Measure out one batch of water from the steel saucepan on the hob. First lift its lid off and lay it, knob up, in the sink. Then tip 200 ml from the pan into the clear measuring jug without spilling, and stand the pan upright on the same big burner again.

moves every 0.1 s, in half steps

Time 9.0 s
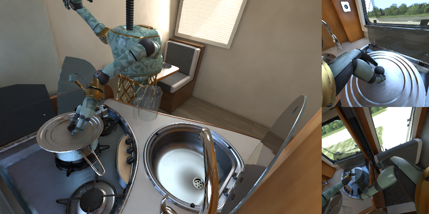C533 R407508456557552436418528450081t513490603i518589604m503590605e371515526 L434593348445578470452500588021t514484605i513438606m505463562e487536413

Li500506500
Li500507500
Li500507499
Li500508499
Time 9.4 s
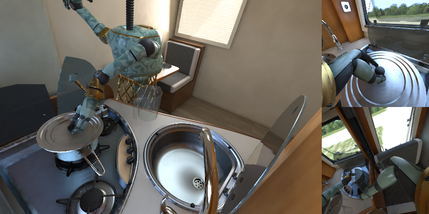C533 R407508456557552436418528450081t513490603i518589604m503590605e371515526 L434593348445578470452500588020t514485605i513442606m505463562e487536413

Li500507499
Li500505500
Lt499495499i500503499
Lt499487498i501510497m500500498
Lt500479495i502516493m500500497
Lt500477494i503518492
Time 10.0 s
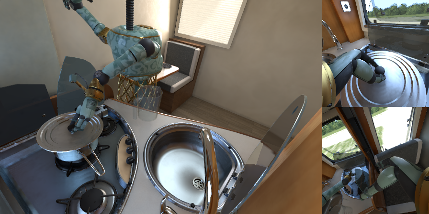C533 R407508456557552436418528450081t513490603i518589604m503590605e371515526 L434593348445578470452500588015t514483605i513449605m505463561e487536413

Li504520492m500500497
Lm500500497
hold
hold
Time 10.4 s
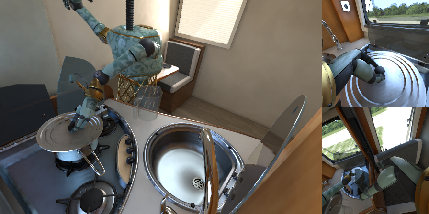C533 R407508456557552436418528450081t513490603i518589604m503590605e371515526 L434593348445578470452500588014t514483605i513449605m505463557e487536413

Li503519492m500500497
Le510518495
Le513530491
Lt501478494m500500498e515532492
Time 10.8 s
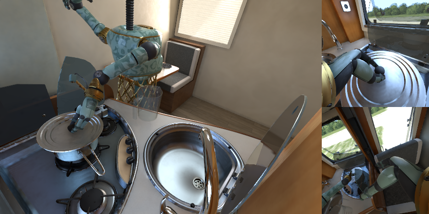C533 R407508456557552436418528450081t513490603i518589604m503590605e371515526 L434593348445578470452500588014t514482605i513449605m506463555e489539412

Le513534493
Le513534495
L504494502
L506478499502500498500
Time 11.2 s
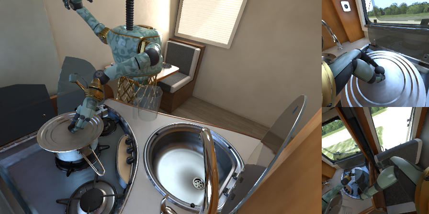C533 R407508455557552436418528450081t513490603i518589604m503590605e371515526 L434593348446579471452500588014t513482605i513449605m506463553e492544411

L510456501t501481495i503516494m500499499
L519436504t501488498i502511497
L537428506498496500500t501489498i501510497e531478507
L559428508500492500500t501487497i501512496
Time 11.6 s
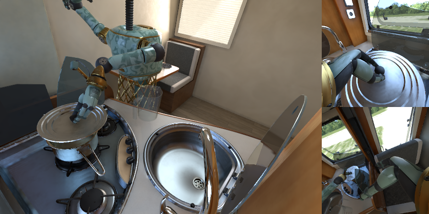C533 R407508456557552436418528450081t513490603i518589604m503590605e371514527 L440579348447579470451500587015t513482605i513448606m506462553e497539412

L579444505500488500500t502485496i502515494
L593468504500484500500t502482496i503517494
L601486503500482498500t502480495i503518493
L601496505500482498500t502478494i502520492
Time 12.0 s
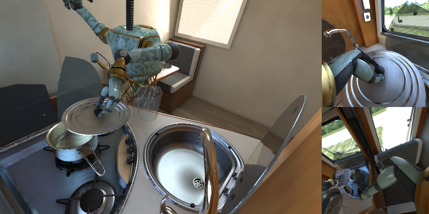C533 R407508455557552436418528450081t513490603i518589604m503590605e371514527 L461573348451579464441500580014t513482604i515448606m506462552e512537416

L601500505500480500500i502520491
L601498505500480500500t503479494
L601498507500480498500i504520492
L601498507500480498500
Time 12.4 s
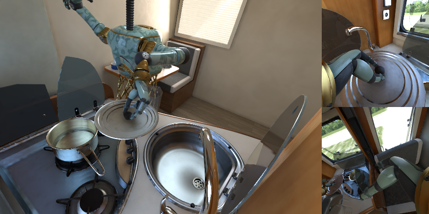C533 R407508455557552436418528450081t513490603i518589604m503590605e371515527 L484573348457579457429500571014t514482604i515449605m506462552e525542423

L601498507500482500500
L601498505500480500500
L599500505500480500500
L601500505498480498500
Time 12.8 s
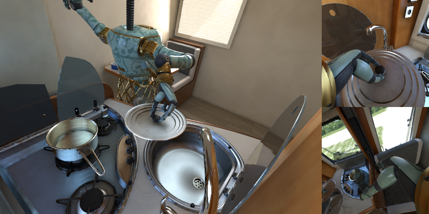C533 R407508455557552436418528450081t513490603i518589604m503590605e371515527 L506573348463579451420499560014t513481604i517448606m506462552e534549430

L597510506498482498500t505480494
L593526506500482498500
L581548507500486498500
L563570509500490500500
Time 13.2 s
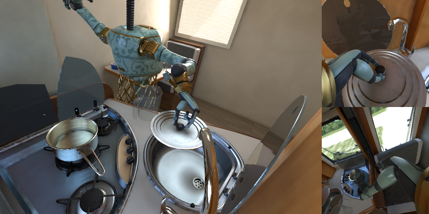C533 R407508455557552436418528450081t513490603i518589604m503590605e371515527 L526581349469579447414500551014t515482604i517448606m506462552e538556436

L545586509500494500500
L531592509
L523596508
L519598508
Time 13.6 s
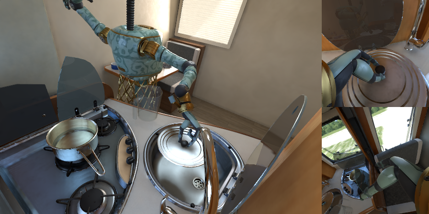C533 R407508455557552436418528450081t513490603i518589604m503590605e371515527 L532600350470579447413500549014t515482604i517448606m506462552e540560439

L515592506t504479495i499521491
L511582507
L509574507e457460440
Re502498498 L509570505500498500500t505479494i495522489e440470428
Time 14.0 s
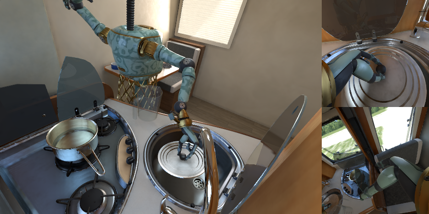C533 R407508455556552436418528450081t513490603i518589604m503590605e371515527 L536621350471579446413501549013t514482605i524450605m506462552e535555431

L500570504e437506440
L495564507t508479493e449532457
L499550508i501519492
L501526508t501478493i503517493
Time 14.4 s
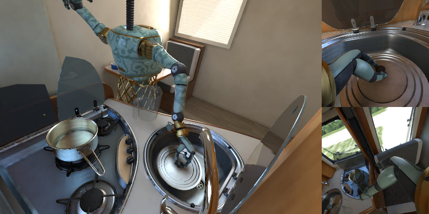C533 R407508455556552436418528450081t513490603i518589604m503590605e371515527 L535634350470579447413500549013t522482604i513450605m506462552e525559422

L501506506500500500500t497479494
L501498506
hold
Lt496480495i503518493
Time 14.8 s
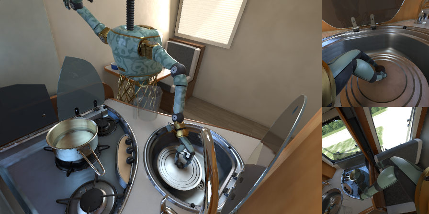C533 R407508455557552436418528450081t513490603i518589604m503590605e371515527 L535634350470579447413500549013t521481604i513449605m506462552e524560422

hold
hold
L498496504
L498494504t498480494i504520492
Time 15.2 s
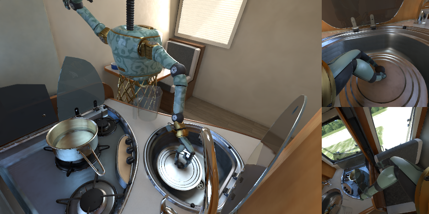C533 R407508455557552436418528450081t513490603i518589604m503590605e371515527 L535634350470579447413500549014t518481605i513448605m506462552e524559422

hold
hold
hold
R498506504 L498502504
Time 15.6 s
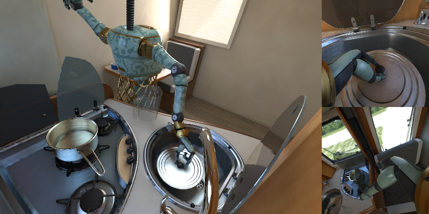C533 R407508455557552436418528450081t513490603i518589604m503590605e371515527 L535634350470579447413500549014t515481605i517448606m506462552e524559422

R498518504e499518494 L498516504e496520498
R498534504e501534494 L498532502e498538498
R500544504e502542496 L500540502e496546498
R500542504e502540496 L500540504t503480495i500521491e496544498
